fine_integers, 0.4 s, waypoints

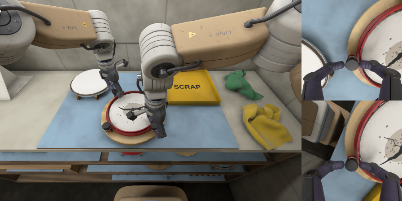R 345 -12 67, 0 0 -100, 91 42 0, 31, tips 0 -24 130, 0 23 131. L 522 163 66, 0 0 -100, -74 -68 0, 31, tips 0 24 130, 0 -23 131. Base. Head 0 49. Camera 108 1 489, 66 0 -75, 0 -100 0
34533,-1198,6702,16890,26481,-3,3062,0,-2390,13004,0,2332,13119,52162,16290,6630,28769,-12616,-34,3061,0,2386,13008,0,-2335,13078,0,0,0,10,8504

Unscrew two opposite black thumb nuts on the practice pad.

34448,-1134,6670,14703,27797,37,869,0,-2174,12922,0,1792,12974,52129,16220,6624,29669,-10385,65,2380,0,2275,13034,0,-1940,13089,19,-1,0,33,8509
